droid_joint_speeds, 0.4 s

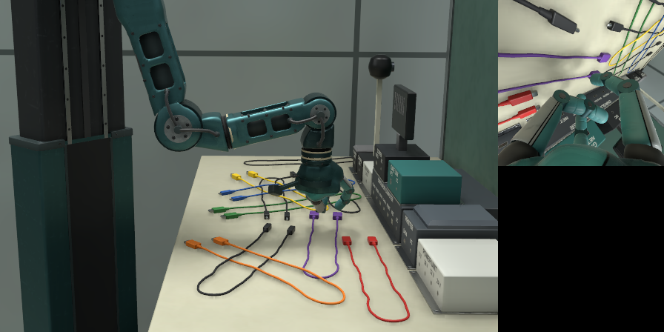R joints -44 9 95 1 -103 -67, 297 332 49, -24 61 -75, -27 70 66, 38, tips 0 30 106, 22 13 152, -22 13 152. Torso joints 791. Base. Camera 1123 -859 480, -64 73 -23, 75 66 1

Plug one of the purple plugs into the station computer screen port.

[-0.31, 0.39, -0.60, -0.03, 0.19, -0.17, 0.75, 0.000, 0.000, 0.000, 0.000, 0.000, 0.000, 0.000, 0.000, 0.000, 0.000, 0.000, 0.000, 0.000]
